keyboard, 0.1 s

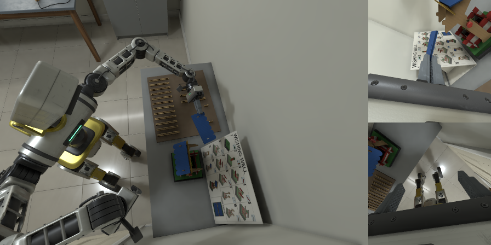R -156 674 -18, 0 100 -1, -50 0 -86, 110. L 117 847 426, 27 19 -94, -29 95 10, 3. Base. Camera 1123, 4 92 40, 100 -4 0

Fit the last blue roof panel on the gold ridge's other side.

L> d2 f2 s17 k3 e2 j2 x3
